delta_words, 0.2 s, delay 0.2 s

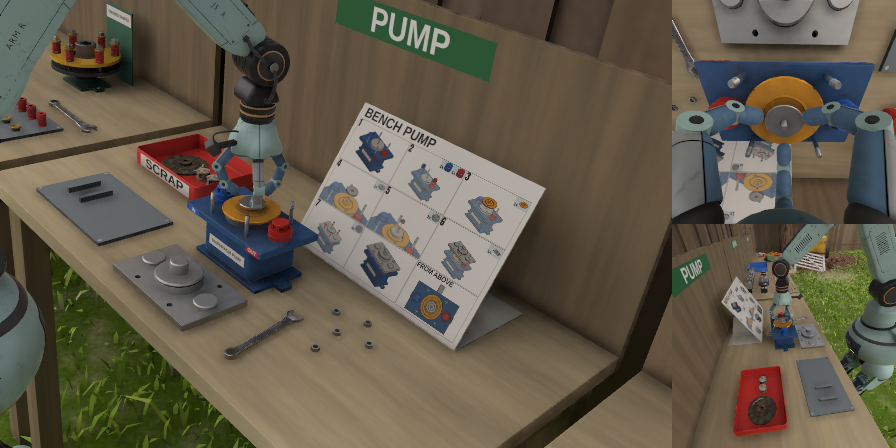R -76 620 1212, 1 100 0, -24 0 97, 49, tips 0 -33 134, 27 15 134, -29 17 136. Base. Camera 758, 6 48 88, 99 -12 0

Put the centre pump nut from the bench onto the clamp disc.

R right 52 up 21 near 52 ccw 2 open 3t500499501i502501502m500500499
